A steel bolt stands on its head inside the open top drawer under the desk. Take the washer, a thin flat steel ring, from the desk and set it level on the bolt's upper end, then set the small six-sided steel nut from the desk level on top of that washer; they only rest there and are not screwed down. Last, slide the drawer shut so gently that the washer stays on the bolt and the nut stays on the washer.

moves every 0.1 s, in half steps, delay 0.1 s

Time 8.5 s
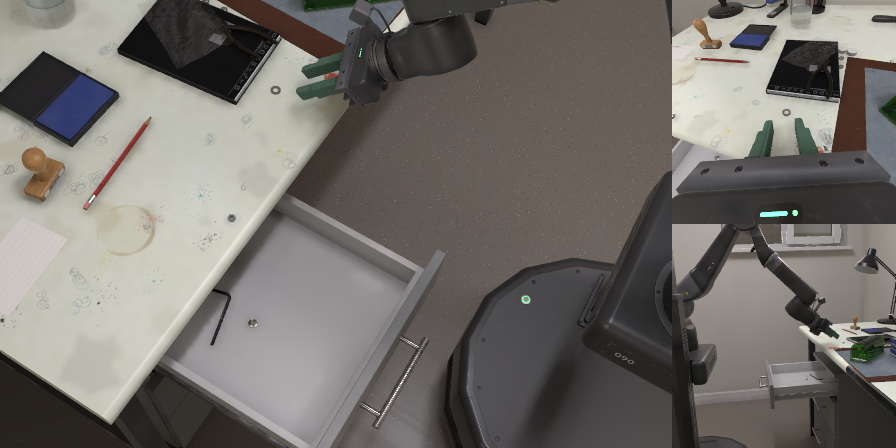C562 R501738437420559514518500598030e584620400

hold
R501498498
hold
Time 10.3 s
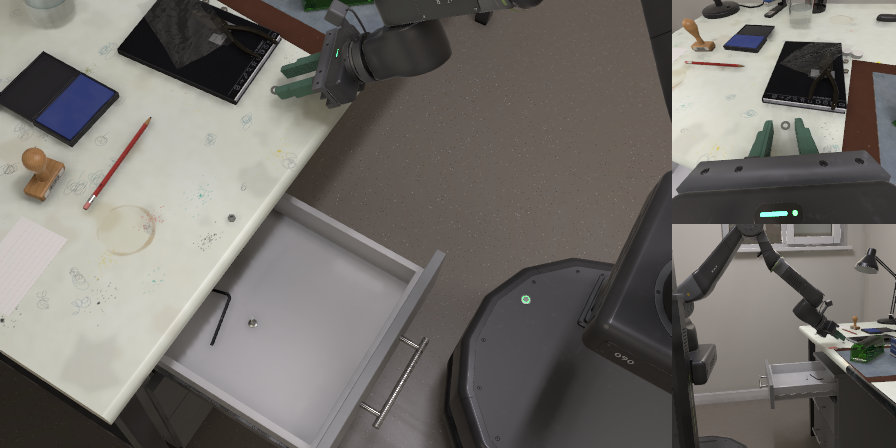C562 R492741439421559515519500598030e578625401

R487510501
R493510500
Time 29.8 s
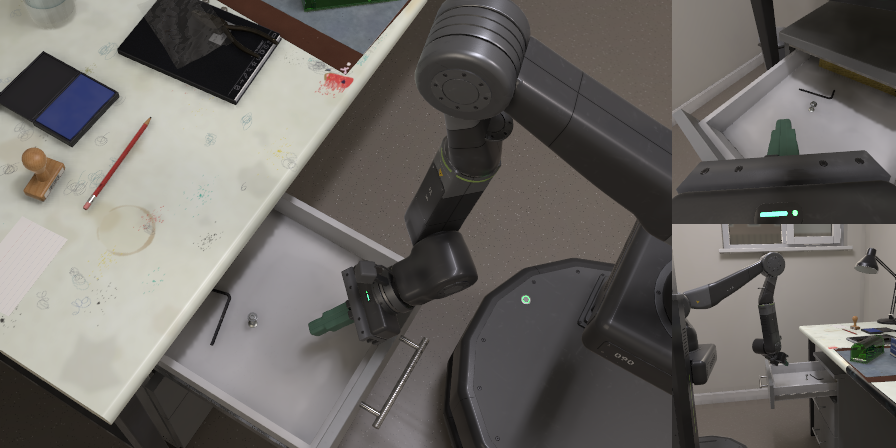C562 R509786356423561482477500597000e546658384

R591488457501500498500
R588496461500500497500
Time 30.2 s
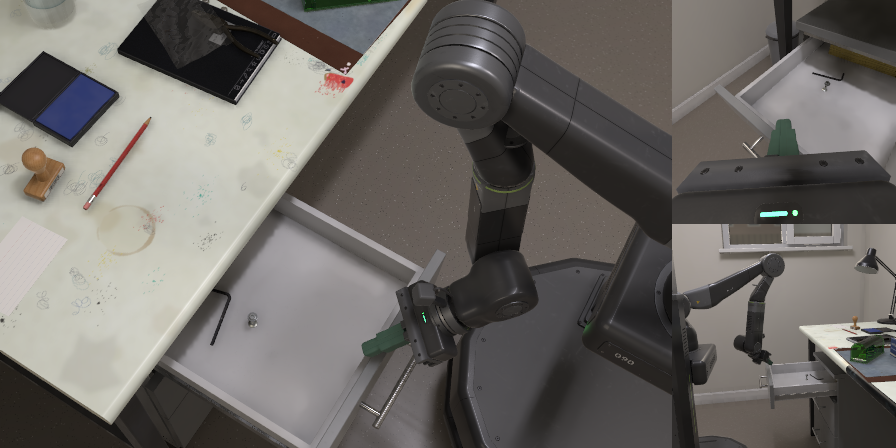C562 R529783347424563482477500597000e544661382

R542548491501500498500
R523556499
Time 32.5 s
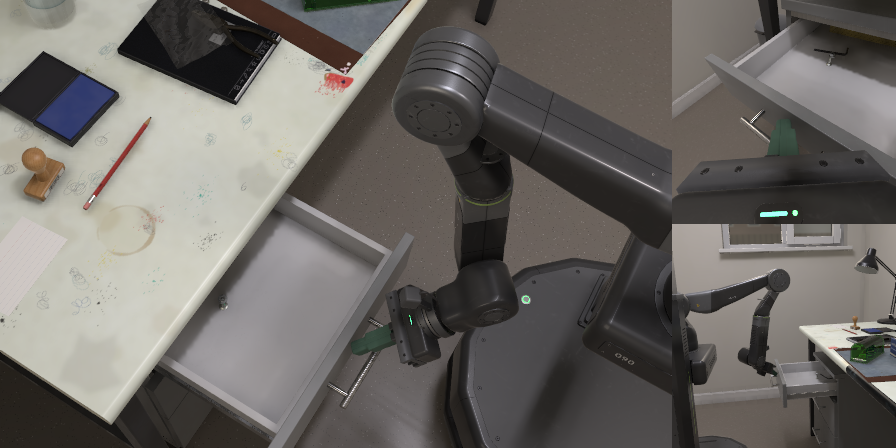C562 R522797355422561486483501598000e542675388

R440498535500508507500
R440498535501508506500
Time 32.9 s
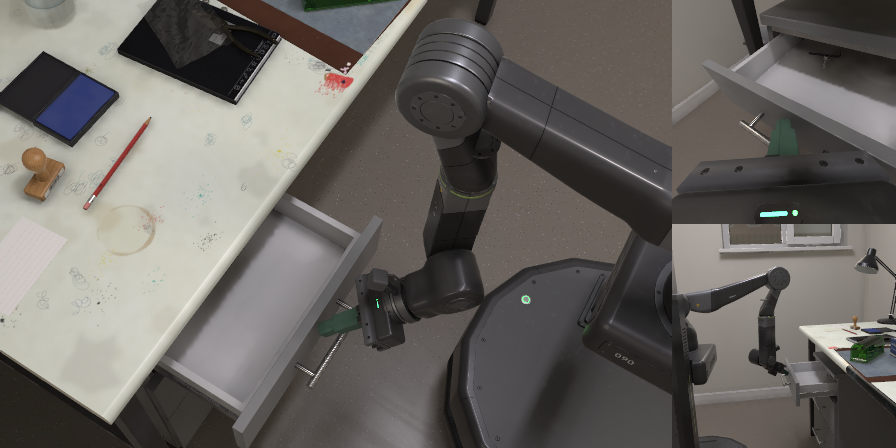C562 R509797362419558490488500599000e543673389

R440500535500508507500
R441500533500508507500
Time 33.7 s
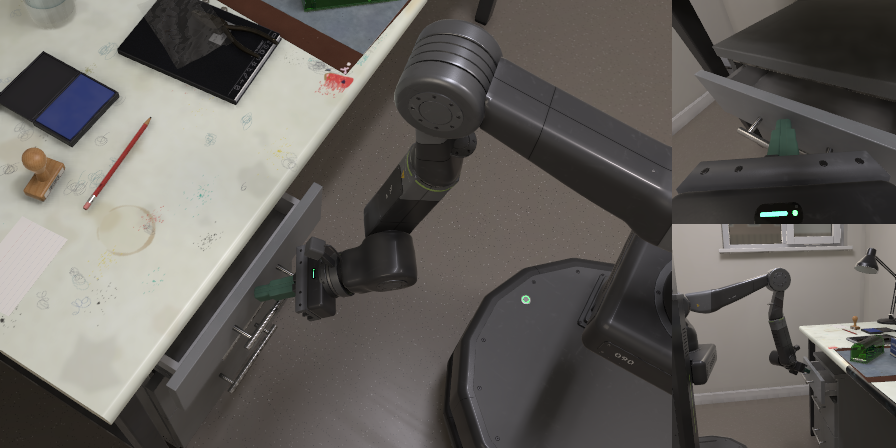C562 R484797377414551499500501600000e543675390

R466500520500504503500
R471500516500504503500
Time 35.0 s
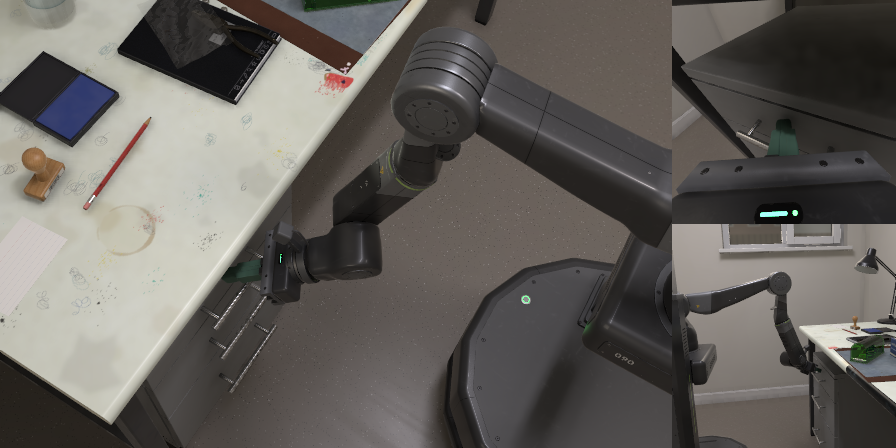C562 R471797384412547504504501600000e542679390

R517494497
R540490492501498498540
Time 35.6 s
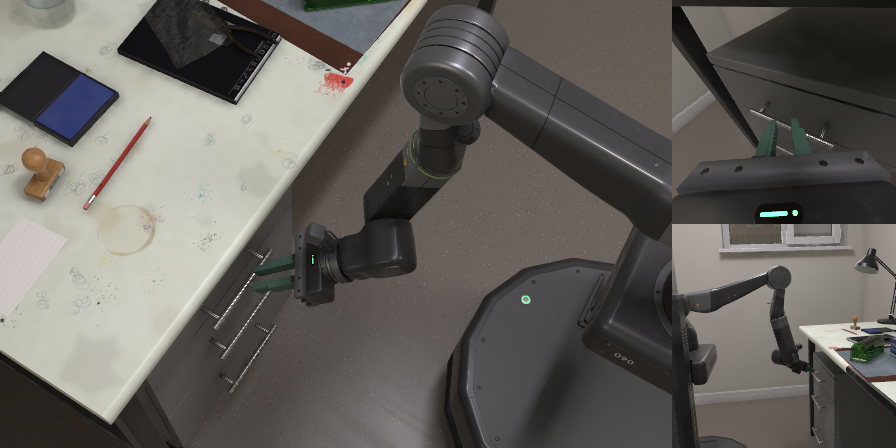C562 R486794381414551499498500600030e544673393

R567484483500490493520
R549490487501494496500
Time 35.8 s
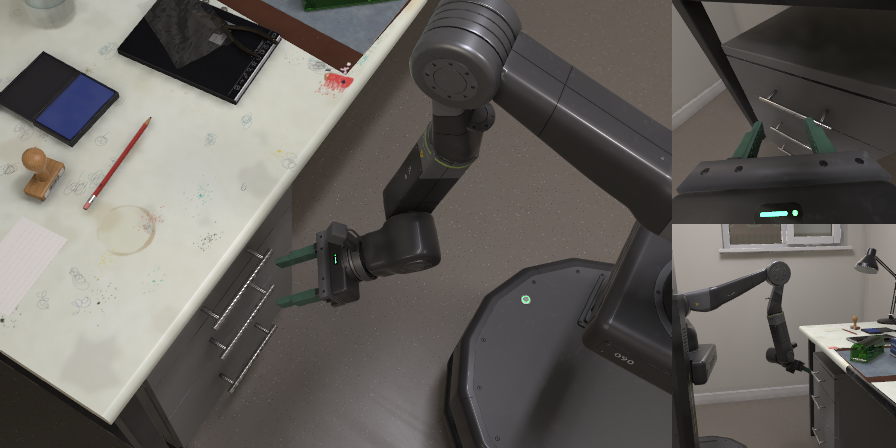C562 R495792379416554495494500600059e547668395

R526494492500496497500
hold
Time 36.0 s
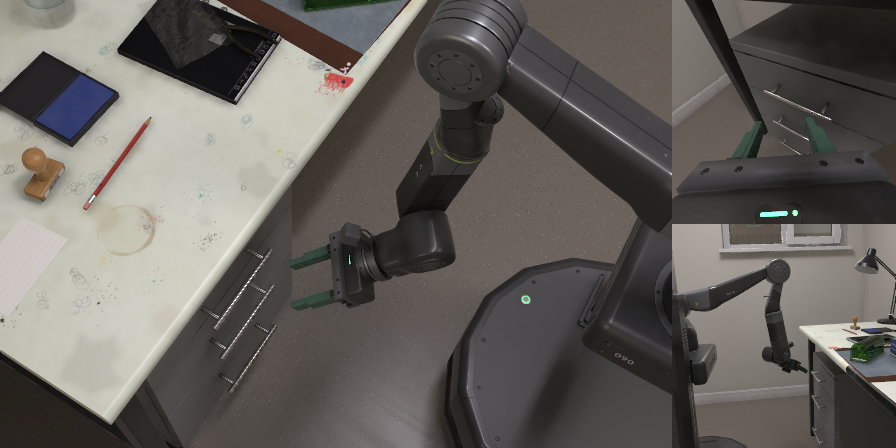C562 R500791378417555493492500600059e548667396

hold
hold
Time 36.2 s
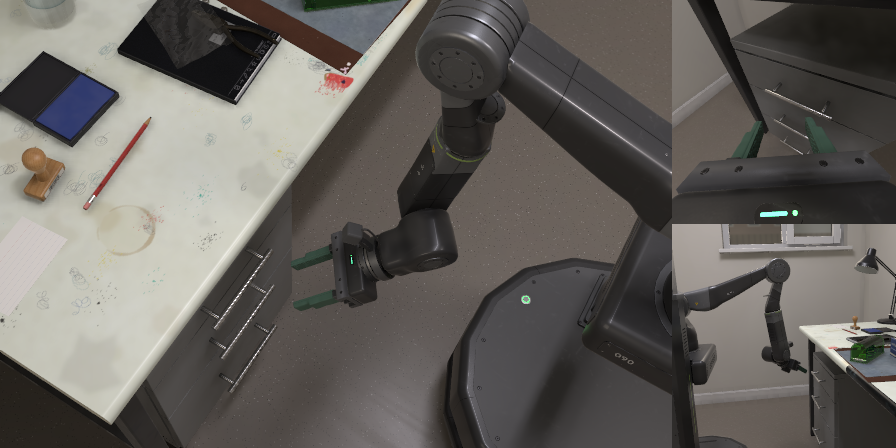C562 R500791377417556493492500600059e548666397

hold
hold
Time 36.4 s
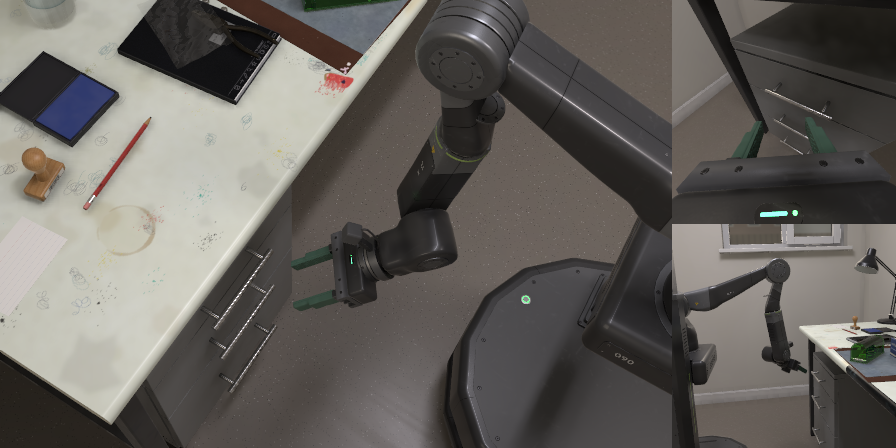C562 R500791377417556493492500600059e548666397

hold
hold
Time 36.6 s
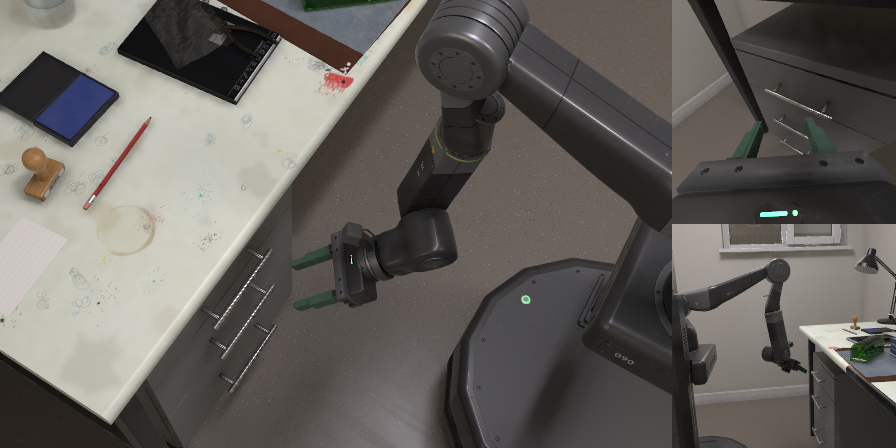C562 R500791377417556493492500600059e548666397

hold
hold
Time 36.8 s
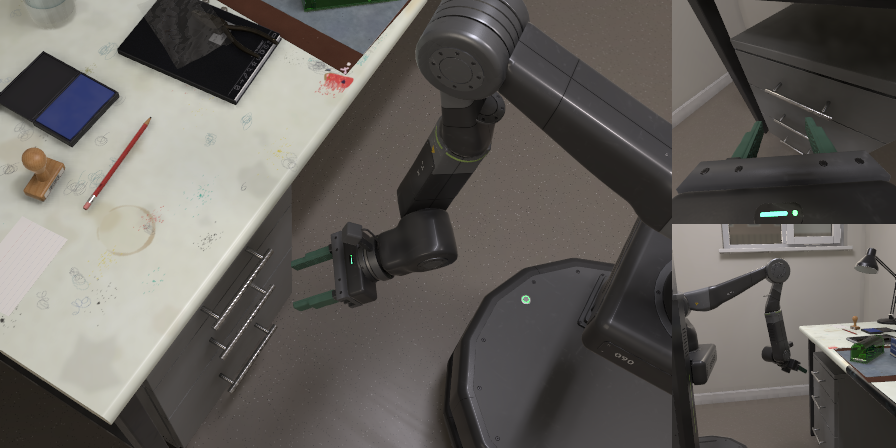C562 R500791377417556493492500600059e548666397

done
